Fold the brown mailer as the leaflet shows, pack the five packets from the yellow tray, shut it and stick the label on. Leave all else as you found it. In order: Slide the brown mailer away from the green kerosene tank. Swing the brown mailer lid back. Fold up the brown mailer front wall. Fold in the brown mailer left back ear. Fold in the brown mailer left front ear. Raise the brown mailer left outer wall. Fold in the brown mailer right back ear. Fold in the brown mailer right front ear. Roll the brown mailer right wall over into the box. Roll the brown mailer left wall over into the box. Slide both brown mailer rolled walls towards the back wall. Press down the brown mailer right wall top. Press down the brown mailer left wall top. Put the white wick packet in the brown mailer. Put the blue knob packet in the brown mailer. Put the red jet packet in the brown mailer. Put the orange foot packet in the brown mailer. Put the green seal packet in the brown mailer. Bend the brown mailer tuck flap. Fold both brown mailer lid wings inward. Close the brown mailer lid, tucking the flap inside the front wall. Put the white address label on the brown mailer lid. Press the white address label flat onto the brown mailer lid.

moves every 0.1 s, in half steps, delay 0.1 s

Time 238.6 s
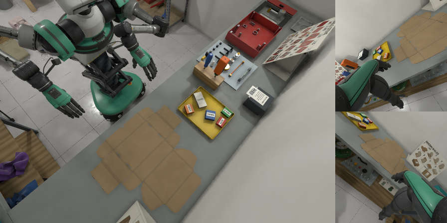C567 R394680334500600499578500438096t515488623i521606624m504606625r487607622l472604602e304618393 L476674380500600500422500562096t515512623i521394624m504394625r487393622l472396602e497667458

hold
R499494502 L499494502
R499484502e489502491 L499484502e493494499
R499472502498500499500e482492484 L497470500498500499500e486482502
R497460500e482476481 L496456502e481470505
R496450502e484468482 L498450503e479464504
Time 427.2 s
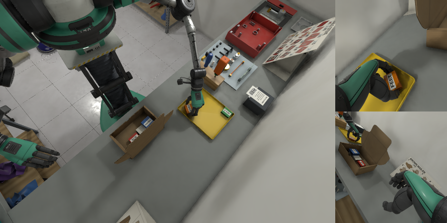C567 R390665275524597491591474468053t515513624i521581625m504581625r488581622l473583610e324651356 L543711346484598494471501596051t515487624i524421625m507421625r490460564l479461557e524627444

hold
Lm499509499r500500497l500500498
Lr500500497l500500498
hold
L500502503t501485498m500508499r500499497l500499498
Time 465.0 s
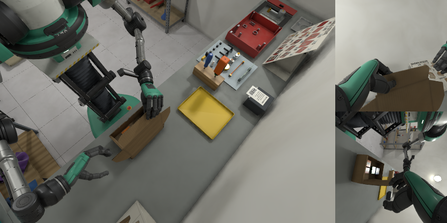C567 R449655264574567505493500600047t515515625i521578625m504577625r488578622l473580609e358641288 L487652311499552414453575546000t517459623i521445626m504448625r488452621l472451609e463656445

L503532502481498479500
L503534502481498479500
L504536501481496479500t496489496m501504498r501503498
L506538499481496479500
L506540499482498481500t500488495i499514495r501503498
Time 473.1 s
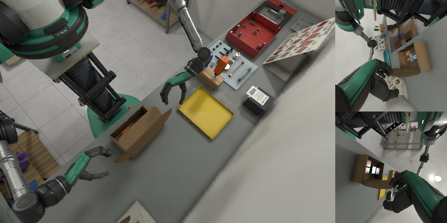C567 R450655264574567505493500600047t515515625i521578625m504577625r488578622l472580609e358641288 L514655330497566425600500496048t515484624i521422625m504422625r488422622l472420609e497596428

R516554518 L476554489
R515552517500498500500 L479552488500496500500
R513544516 L483544489
R511538511 L486538492
R510534510 L489532491
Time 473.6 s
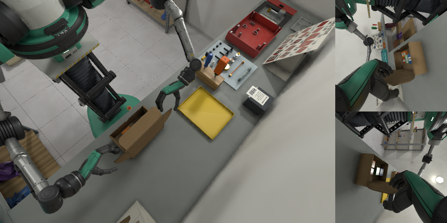C567 R453668268574567506492500600047t515515625i521578625m504577625r488578622l472580609e360645291 L509668327499567426600500498048t515484624i521422625m504422625r488422622l472420609e497602426

R508532512 L490532490
R507518508 L493518492
L497506498
hold
hold
hold
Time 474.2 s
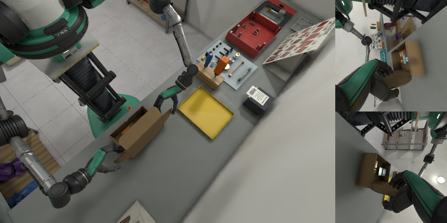C567 R455674270574567506492500600047t515515625i521578625m504577625r488578622l472580609e361646293 L507674326499567426600500498048t515484624i521422625m504422625r488422622l472420609e496605424

hold
R499498502
L500498503
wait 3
R501500498t500505500i500495500m500496500r500495500l500496500 L502500497t500494500i500505500m500505500r500505500l500507500
R502500497 L504500495
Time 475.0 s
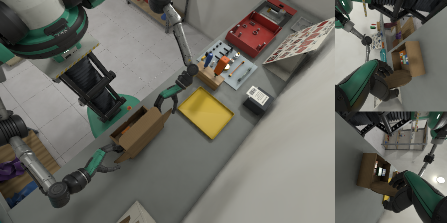C567 R455674270574567506492500600047t515515625i521578625m504577625r488578622l473580609e361646293 L507674326499567426600500498047t515484624i521422625m504422625r488422622l472420609e496605424

Rt500505500i500495500m500496500r500495500l500496500 Lt500494500m500505500r500505500l500507500
R500498500t500505500i500495500m500496500r500495500l500496500 Lt500495500i500504500m500505500r500505500l500506500
R499498502t500504500i500495500m500496501r500495500l500496500 L497498500t500496500i500504500m500505500r500505500l500506500
Rt500504500i500495500m500496501r500495500l500495500 L496498502t500496500i500504500m500505500r500505500l500506500
R499500502t500505500i500495500m500495500r500495500l500495500 Lt500496500i500504500m500505500r500505500l500505500
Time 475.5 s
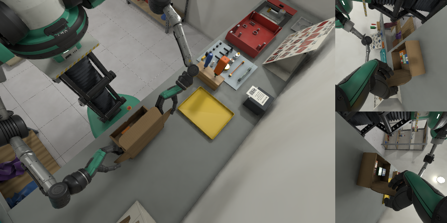C567 R455674270574567506492500600031t515523625i521568625m504570626r488569622l473573609e361646293 L507674325499567426600500498030t515476625i521430625m504431625r488431622l472432609e496605424

R498500503t500505500i500495500m500494500r500495500l500495500 L498500503t500501500i500504500m500505500r500505500l500505500
R496500505t500505500i500495500m500494500r500495500l500495500 L495500503i500504500m500505500r500505500l500505500
R495498506500502497500t500505500i500495500m500495500r500495500l500495500 L493500505498498499500i500504500m500505500r500505500l500505500
R495498506500504497500t500505500i500495500m500494500r500495500l500495500 L492500504498496499500i500504500m500505500r500505500l500504500
R495500509501504498500t500505500i500495500m500494500r500495500l500495500 L492500504497496500500i500504500m500505500r500505500l500504500
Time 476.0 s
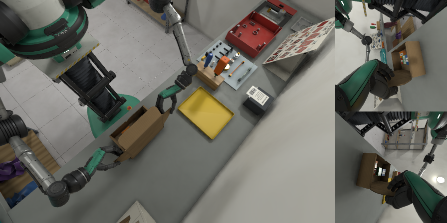C567 R454674271575566505493500600017t515530625i521561625m504562626r488562622l473565609e360647294 L506674326500567426600500499025t515477625i521436625m504438625r488438622l472439609e497605425

R497500508501504498500t500500499i500495500m500494500r500495500l500495500 L492498504497496500500i500504500m500505500r500505500l500499500
R498500509500504497500i500495500m500494500r500500499l500494500 L492500504497496500500i500504500m500505500r500505500
R498500509500504497500i500495500m500494500l500494500 L490500503500496500500i500504500m500505500r500505500
R497500510501504498500i500494500m500495500r500502500l500494500 L492500501500496500500i500505500m500505500r500500499
R497500510501504498500t500504499i500499499m500500499 L492498501497496500500i500505500m500504500
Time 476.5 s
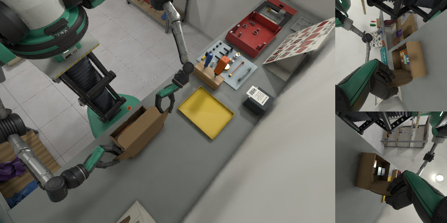C567 R454674273576565503496500600010t515528624i521554626m504553626r487560621l472557610e356649295 L504674327502566425600500503020t515479625i521442625m504446625r488444622l472439609e497604429

R498500509500506497500t500509498i500498498m500500498l500498499 L489500501497494500500i500505500
R500500513500516497500r500499500l500498499 L484500500497486500500i500505500
R499500517500526497500t500509499i500499500m500499500 L481500498496476499500t500492499i500501499
R498500522501530496500l500499500 L478500498496470499500t500487498i500502499m500501499
R501500521501532496500r500499500 L477500500496468499500m500502499
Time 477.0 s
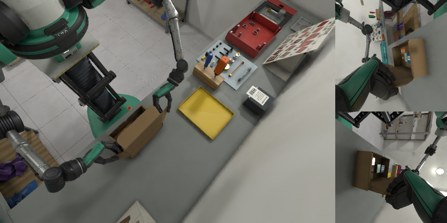C567 R453674275577563492511500599005t515531624i521551624m504552624r487560622l473554609e351652299 L502674327513564424599500517016t515479625i521448625m504449626r488443621l472439609e497604435

R504500521499532494500 L478500495496468499500t500490498m500503498
R505502519499532494500 L479500494494468498500t500494499m500504498
R505502519499532494500t501508498i500498499m500498499r500499500 L481498492494468498500
R508502519500530497500 L482498494496470499500
R508502519500530497500m500498500 L485498493496470499500
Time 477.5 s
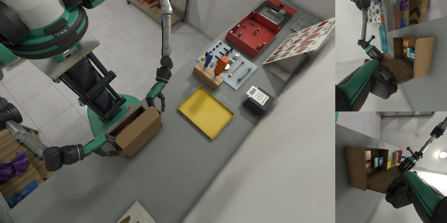C567 R454674279574560469539500592003t515532624i521550624m504551624r487558622l473554609e341657309 L498674326536560429590499544008t516473624i521449625m504450625r488443621l472439609e496603442

R509500517498530496500r500499500 L485500490496470499500t499494499i500502499m500503499
R509502517498530496500 L486500489497468498500
R512502517498530496500 L486500489497468498500t500494499m500502500
R512502517500532497500r500499500 L487500487497470498500
R513502516498532499500 L487500487497470498500e501508476
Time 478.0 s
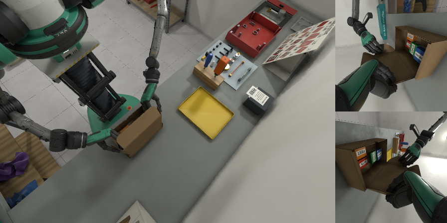C567 R456673282563557447564500576002t515533624i521549624m504551625r487557622l473554609e338661321 L495674324557557441572500569005t515471624i521451624m504452624r488443621l472439609e497601439

R514502514497530498500 L490500487498470496500
R513502513497528498500r500499500 L489502489498472496500m500502499
R502506514495518496500 L487506497497482495500t501494499
R493510515492508494500 L484508508495492493500
R488512516491502493500r500499500 L484510510493498492500i500501500
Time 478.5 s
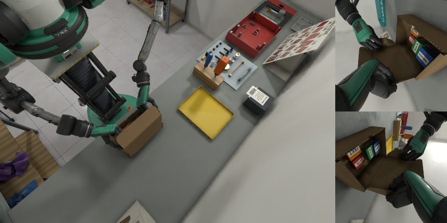C567 R457674285553552433578500563001t514534624i521549624m504550625r487556622l473554609e340665334 L492674323570553451557500582004t514471624i521451624m504453624r488443621l472439609e497605435

R488514516492500494500e476498524 L484512510492500491500
R489516514492500494500e475496521 L486512512493500489500t501494499
R489516514492500494500i500499500r500499500e475494519 L487514513495500491500
R489516514492500494500e473492515 L487514510493500492500
R489518511492500494500e473492512 L487516510493500492500t501494499m500502500
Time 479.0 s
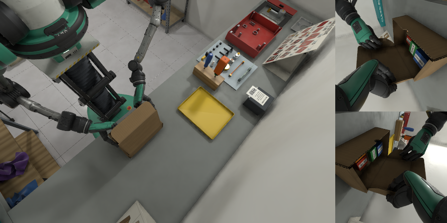C567 R454676288556544430578500562001t514534624i521549624m504550625r487555622l473554609e334664338 L489677326573545449557499582003t514470624i521452624m504453624r488443621l472439609e496611437

R490520513491498493500r500499500e473490509 L487516510493500489500i500501501
R490522513489498491500t503506499 L487518510492500488500
R490522513489500491500 L490518510492500488500t502493499i499502500m501503499
R490524510491500493500r500499500 L491518508492500488500
R493524509491500493500 L491520508493500489500
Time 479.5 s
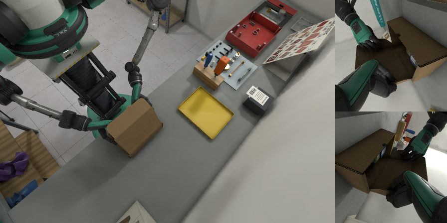C567 R451680291559533426578500563000t513534624i521549624m504550625r487554622l473554609e327661340 L486681329577533446557499582002t514470624i521453625m504453625r488443621l472439609e494617439

R493524509489500491500 L492520507492500491500
R493524509489500491500t504506498r500499499 L492522507492500488500
R494524508491500493500 L492520507492500488500
R496518505494500495500r500499500 L498514503
Ri499498500r500501500
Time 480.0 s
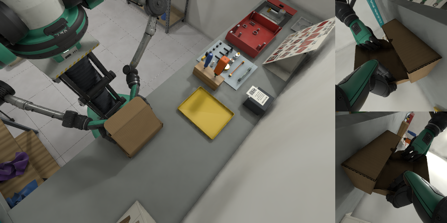C567 R449684293561521424578500563000t514534624i521549624m504550625r488552621l473554609e322659337 L483685331580522444558500582001t514469625i520453624m505453625r488443621l472439609e491624439

hold
Rr500499500
Rr500501500 Lt502496499
Lt501499500m500501500
Rr501500500 Lt500501500i500499500m500499500
Rr500501500 Lt500501500i500498500m500498500r500498500l500498500
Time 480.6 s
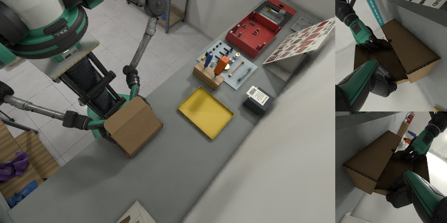C567 R448685293561520424578499563000t514534624i520549625m504550625r488553621l473554609e321658337 L483685331580521444558500582002t514470625i520453624m505453625r488443621l472439609e491624439

Lt500502500i500497500m500498500r500497500l500497500
L500500500t500502500i500497500m500497500r500496500l500496500
Lt500505500i500492501m500493500r500494500l500494500
Lt501509500i500484501m500481501r500490500l500490500
Lt501513500i500483501m500478501r500489500l500487500
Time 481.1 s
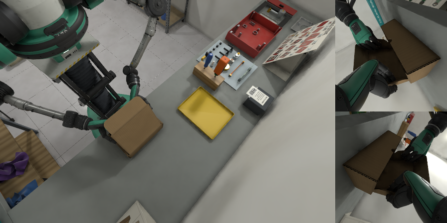C567 R449685293561520424578499563000t514534624i520549625m504550625r488554621l473554609e321658337 L484686331580522444558500582012t514474625i520447625m505447625r488437621l472433609e491624439

Lt501516500i501478501m500478500r500484501l500486500
Lt500513499i501482500m500485499r500487501l500486500
Lt500507500r500491500l500492500
Lt500501500m500496500r500497500l500499500
Lt500497500l500503500
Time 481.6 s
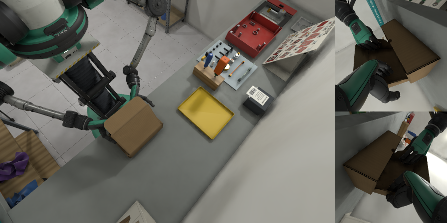C567 R449685293561520424578499563000t514534624i520549625m504550625r488554621l473554609e321658337 L484686331580522444558500582056t515491624i521420625m504420625r488418622l472413609e491624439

Lt500496500
Ll500501500
L499500502
L489506511
L477512523
L470512535
L466508542e495504522
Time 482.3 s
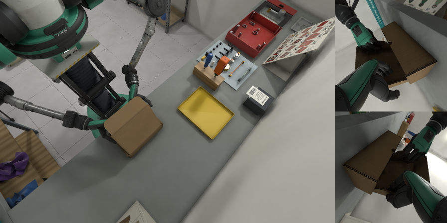C567 R449685293561521424578499563000t514534624i520549625m504550625r488554621l473554609e321658337 L481687333580522444558500582053t515487625i521419625m504419625r488418622l472417609e490625440

L473502553501494506500e496498530
L488494560500488513500e496490543
L517484569501480524500e496474563
L540474572503472535500e496458576
L547468560505466542500
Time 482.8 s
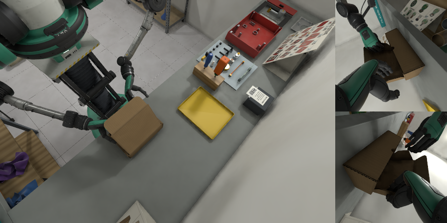C567 R448685293561521424578499563000t514534624i520549625m504550625r488554621l473554609e321658337 L477686348582530450551504586053t515487625i521419625m504419625r488418622l472417609e489623451

L540466539505464545500
Rt504505499i500498499 L527464508505464545500
L515462484505464545500
L508464473505464545500
Rt503506499i500497499m500499500 L508464473505464545500
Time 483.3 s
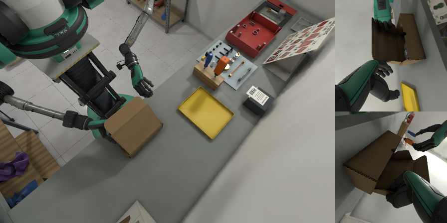C567 R449685293561520424578499563001t515534624i520549624m504550625r488554621l473554609e321658337 L486679356574563478516515598053t515487625i521419625m504419625r488418622l472417609e490615459

L510464475505464545500e519478456
Rt502506499 L510464475505464545500e519474456
L510466475505464545500
L511466476505464545500
R500504500 L511466476507464546500
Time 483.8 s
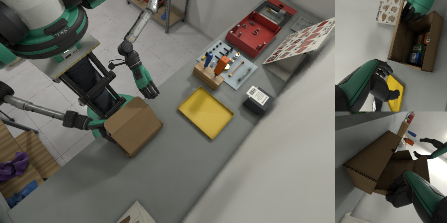C567 R449685293561521424578499563000t515534624i521548625m504550625r488554621l473554609e321658337 L487669350541591503474508596053t515487625i521419625m504419625r488418622l472417609e495609448

L513466474505464545500
L514468476505464545500
L510468475505464545500
L490474461503470538500
L467480446503478528500e505494433
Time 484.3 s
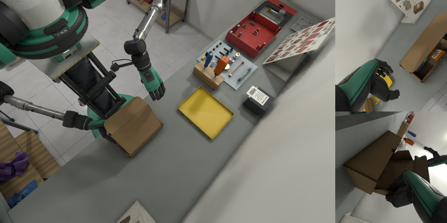C567 R448685293561521424578499563000t515534624i521548625m504550625r488554621l473554609e321658337 L489662344502599514447489584053t515487625i521419625m504419625r488418622l472417609e496606441

L447490432502488514500
L433496427
L426500426
L431500430
L456500455
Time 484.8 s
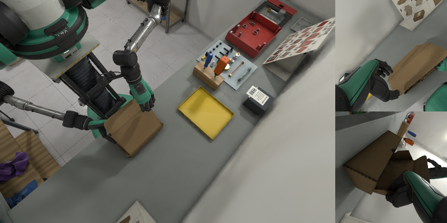C567 R448685293561521424578499563000t515534624i521548625m504550625r488554621l473554609e321658337 L474659327488598515441481578053t515487625i521419625m504419625r488418622l472417609e495607419

hold
Rt501507499i500496499m500498500 L500500500
hold
L500500497502500501500
L494504485511500509500
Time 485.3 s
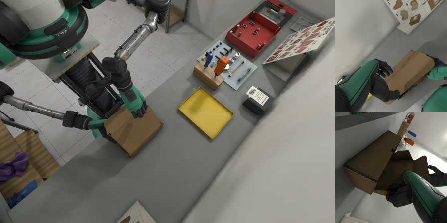C567 R448685293561521424578499563000t515534625i521548625m504550626r488554621l473554609e321658337 L468659321488598515441481578053t515487625i521419625m504419625r488418622l472417609e493608412

L488508473520500516500e483494451
L485512468525500520500
L486514469524500519500
L491522480516500512500
L496524492508500506500
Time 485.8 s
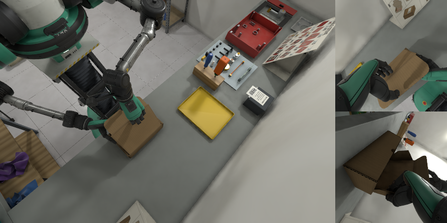C567 R448685293561521424578499563000t514534625i521548625m504550626r488554621l473554609e321658337 L465662315474591532445459573053t515487625i521419625m504419625r488418622l472417609e488608399

L500518500
hold
hold
Li500500501m499500500
Rt501505498i500498499
Rt500502500i500499500m500499500
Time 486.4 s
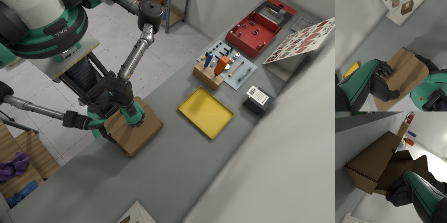C567 R448685293561521424578499563000t515534625i521548625m504550626r488554621l473554609e321658337 L465665315473590534445457572053t515487625i521419625m504419625r488418622l472417609e487609398

Rt500499500i500501500m500501500l500501500
Rt500499500i500501500m500502500r500502500l500502500
Rt500498500i500502500m500503500r500503500l500503500
Rt500498500i500503500m500503500r500504500l500503500
Rt500495500i500508500m500507500r500506500l500506500
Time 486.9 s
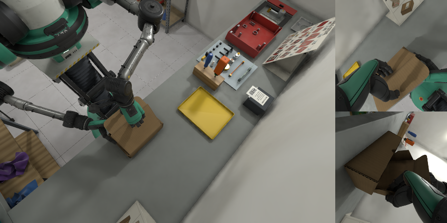C567 R449685293561521424578500563005t514532625i521550625m504553626r488557621l473557609e321658337 L465665315473590534445457572053t515487625i521419626m503419625r488418622l472417609e487609398

Rt501491499i500516501m500512499r500510500l500507500 Li500500499
Rt501488499i500519500m500512499r500510500l500511500
Rt500487499i500518500m500513499r500513501l499515500 L500500500
Rt500492500m500512500r500511501l499515500
Rt500498500r500507500l500514499 Lm501500500
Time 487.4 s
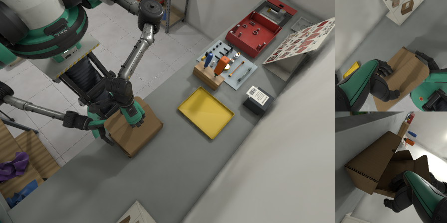C567 R448685293561521424578500563037t515518624i521572625m504568625r488571622l474571609e321658336 L465665315473590534445457572053t515487625i521419625m503419625r488418622l472417609e487609398

Rl499513499
Rt500502500l499510499
hold
Li499501501
R499500502l499501500 L499500502502500501500
R489506511l499500500
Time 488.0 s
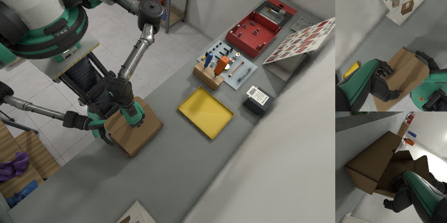C567 R448685293561521424578500563041t515518624i521575625m504575625r488576621l474586608e321658336 L465665315473590534445457572054t515487625i521419625m504419625r488418622l472417609e487609398

R477512523l499498500 Li500501500
R465512531l499493501
R457508535l500493501
R449504529
R443504514l500497500
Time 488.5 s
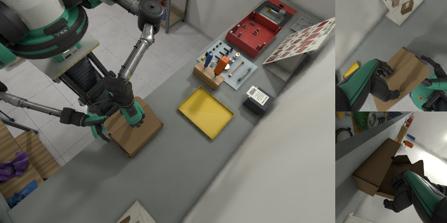C567 R442687299562521424578499563041t515518624i521575625m504575625r488576621l472580609e315654339 L465665315472590534446456572053t515487625i521419626m504419625r488418622l472417609e487609398

R437500486
R431496461 Li501502500
R431494448
R435494446503502502500
R461494449518504509500
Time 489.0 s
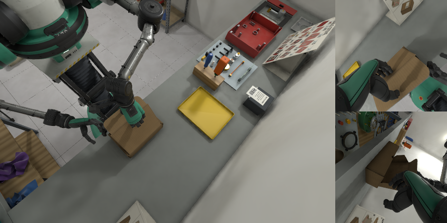C567 R425687295562521424577499563041t515518624i521575625m504575625r488576621l472577609e302640330 L465665315472590534446456571053t515487625i521419626m504419625r488418622l472417609e487609398

R490494454536504516500
R514494460548506520500 Li500501499
R526496464551506523500e525526481 L500502500498500499500
R532496466553506524500e537538479 L498504503494500495500
R533496468554506522500e545532459 L494508508487500490500
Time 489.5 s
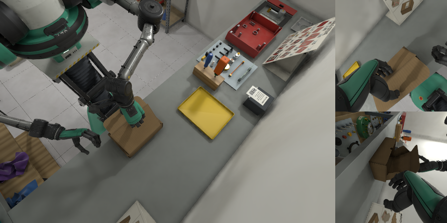C567 R422687283554552434581491558041t515518624i521575625m504575625r488576621l472577609e301635320 L465665315473590534445456572053t515487625i521420625m504419625r488418622l472417609e487609398

R533496465554506522500e553518440 L491510511484500488500i499500501
R531500464554504522500e557510431 L490512513484500488500i499500501
R531500464554504522500 L490512510484500488500i499499501
R533500462553506524500 L490514510484500488500
R533500462553506524500 L493514509484500488500
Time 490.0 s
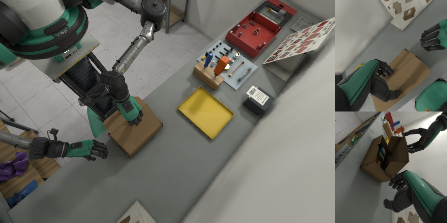C567 R430689275536587467586482547041t515518624i521575625m504575625r488576621l472577609e315640305 L463667316483596522442472576053t515487625i520420626m504419625r488418622l472417609e490611404

R531500461554506522500 L491514511483500489500i501500500
R533502462552506521500 L491514511482500488500
R534502460552504521500 L490514510484500488500e503504515
R534504460551504523500 L495508506491500493500
R531502464548504520500
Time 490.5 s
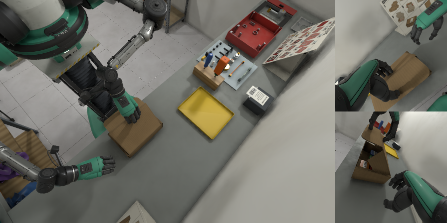C567 R438691266516598512593481533041t515518624i521575625m504575625r488576621l472577609e339643293 L461671318494600507440491579053t515487625i521419626m504419625r488418622l472417609e491613409

R520502478530504514500 L500502500
hold
hold
R497500500
R506502502t500502500i500498500m500497500r500498500l500496500
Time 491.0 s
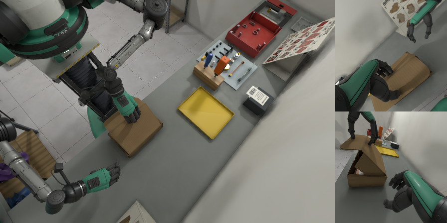C567 R442691262507594535595483526041t515518624i521575625m504575625r488576621l472577609e354642289 L461671318495600505440493579054t515488625i521419626m504419625r488418622l472417609e491613409

R538514513t500505500i500496500m500495500r500496500l500494500
R574524526i500496500r500496500l500494500
R594528533500502500500t500504500i500496500m500495500r500496500l500494500 Lt501500499
R594528536t500504500i500496500m500495500r500496500l500495500
R586528545t500504500i500496500m500495500r500496500l500495500
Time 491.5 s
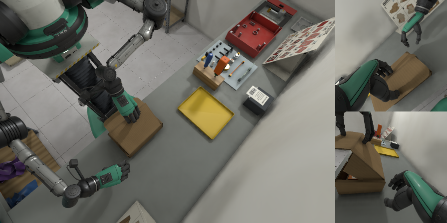C567 R454695266507594535595483526032t515523624i521571625m504570625r488571621l472571609e364644291 L461671318495600505440493579054t515488624i521419626m504419625r488418622l472417609e491613409

R581528556t500504500i500496500m500495500r500496500l500495500 Lt500499500
R570528566t500504500i500496500m500495500r500496500l500495500
R558524566t500504500i500496500m500495500r500496500l500496500
R526516551t500505500i500496500m500495500r500496500l500496500
R501506531t500504500i500496500m500495500r500496500l500496500 Lt500499501
